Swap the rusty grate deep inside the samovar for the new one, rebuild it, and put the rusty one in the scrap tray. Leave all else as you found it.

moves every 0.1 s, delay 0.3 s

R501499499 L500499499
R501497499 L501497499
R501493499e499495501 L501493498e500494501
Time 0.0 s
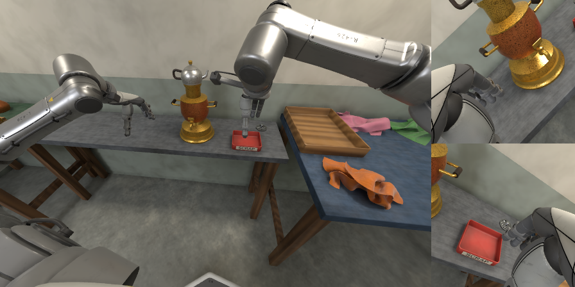C541 R528567355500600500535500594104t509490633i525612635m507613635r489613631e601525302 L432580374500600500465500406104t509510633i525388635m506387635r489387631e362568298 E520541

R500487498e499489501 L501487498e500488500
R500481498e499482501 L500481498e500482500
R500477498e499479501 L500476499e500478501
R501472499e499475500 L500471499e501474502
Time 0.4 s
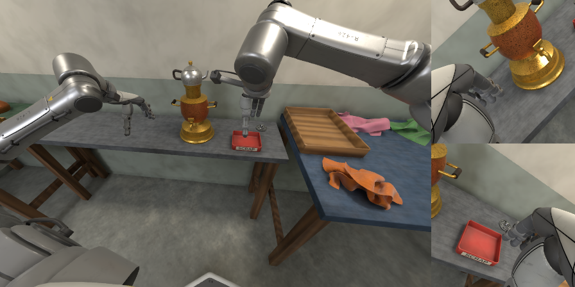C541 R528567355500600500535500594104t509490633i525612635m507613635r489613631e601525302 L432580374500600500465500406104t509510633i525388635m506387635r489387631e362567298 E520541

R501471499e499475500 L501470499e501473502
R501472499e499475500 L501472498e500474502
R500476499e499479501 L501476498e500477501
R500478499e499480501 L500478499e500479501
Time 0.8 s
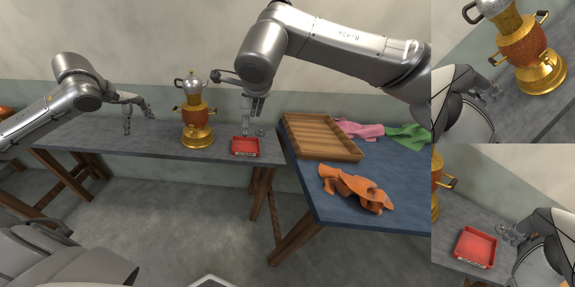C541 R528566355500600500535500594104t509490633i525612635m507613635r489613631e601524302 L432578374500600500465500406104t509510633i525388635m506387635r489387631e362567299 E520541

R501479498e499481501 L500479499e500480501
R501480498e500481501 L500480499e500481501
R501478498e499479501 L501477498e500478501
R500476499e499478501 L501476498e500477501
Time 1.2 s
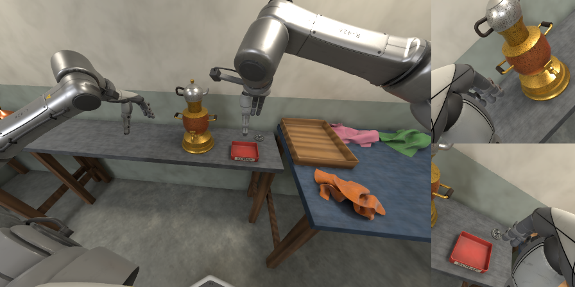C541 R528565355500600500535500594104t509490633i525612635m507613635r489613631e601524302 L432578374500600500465500406104t509510633i525388635m506387635r489387631e362566299 E520541

R501477499e499479501 L501476498e500478501
R501477499e499479501 L500477499e501478501
R501477498e499479501 L500477499e500477501
R500478498e499480501 L501478499e500478501
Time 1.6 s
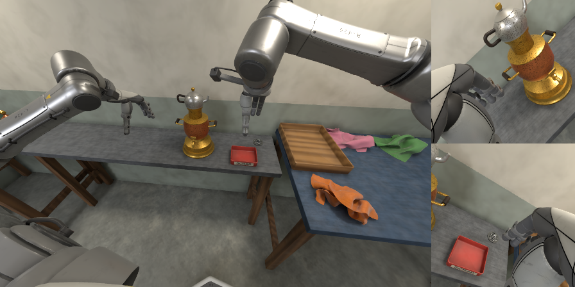C541 R528565355500600500535500594104t509490633i525612635m507613635r489613631e601525302 L432578374500600500465500406104t509510633i525388635m506387635r489387631e362567299 E520541

R500478498e499480501 L501478498e500479501
R501479499e499480501 L501478498e501479501
R501482499e500481501 L500481498e500481500
R501488498e500487501 L500487498e500487500
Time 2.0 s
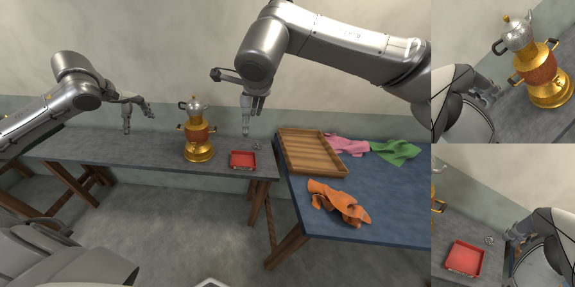C541 R528565355500600500535500594104t509490633i525612635m507613635r489613631e601524302 L432578374500600500465500406104t509510633i525388635m506387635r489387631e362566298 E520541

Le500493499
R501498499 L501498499
hold
hold
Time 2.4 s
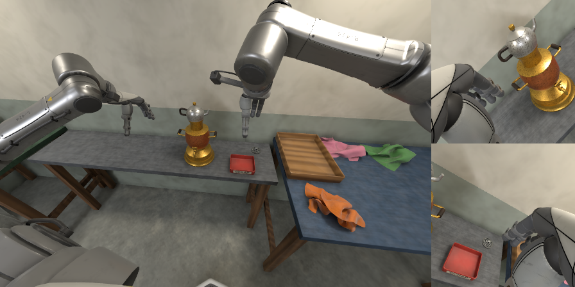C541 R528567355500600500535500594104t509490633i525612635m507613635r489613631e601525302 L432580374500600500465500406104t509510633i525388635m506387635r489387631e362568298 E520541

hold
hold
B502505503
B507514508
B513526513
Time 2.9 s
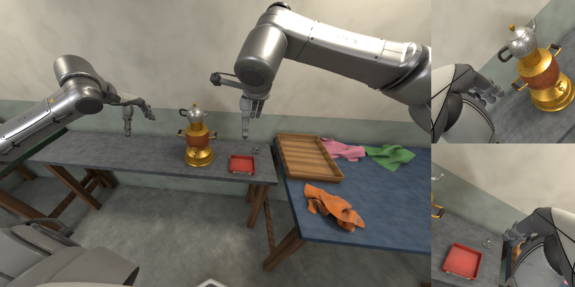C541 R528567355500600500535500594104t509490633i525612635m507613635r489613631e601525302 L432580374500600500465500406104t509510633i525388635m506387635r489387631e362568298 E520541

R496500502 B519537519
B523547524
B526554528
B528558530
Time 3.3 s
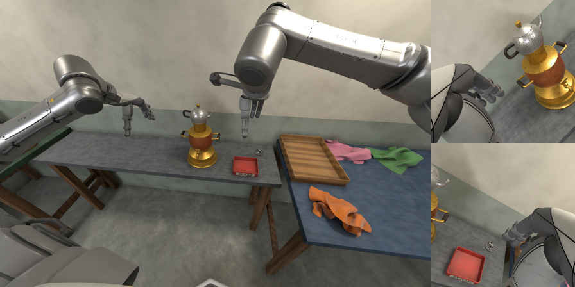C540 R527567356500600500535500594104t509490633i525612635m507613635r489613631e597525306 L431580375500600500465500406104t509510633i525388635m506387635r489387631e358568300 E520541

B529561532
B529562533
B528560532
B526555529
